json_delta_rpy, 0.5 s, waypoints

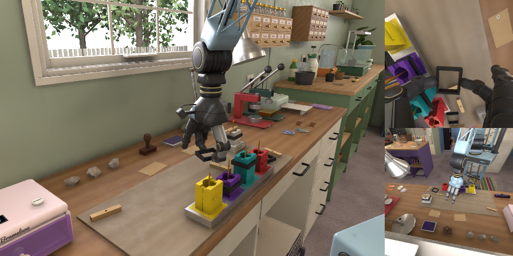R 677 106 87, 0 0 -100, 100 3 0, 48, tips 0 -37 160, 30 103 173, 0 34 161, -30 101 174. Camera 32 463 415, 86 -40 -32, -42 -91 1

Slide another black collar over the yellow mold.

{"arm": {"position": {"x": -77.4, "y": 46.9, "z": 60.0}, "rotation": {"roll": 0.1, "pitch": 0.5, "yaw": 13.5}, "grip": 0.22, "thumb": {"thumb_x": 0.0, "thumb_y": 5.7, "thumb_z": -1.7}, "index": {"index_x": 0.0, "index_y": -7.2, "index_z": 2.7}, "middle": {"middle_x": 0.0, "middle_y": -7.6, "middle_z": -2.7}, "ring": {"ring_x": 0.0, "ring_y": -6.4, "ring_z": 2.5}}}
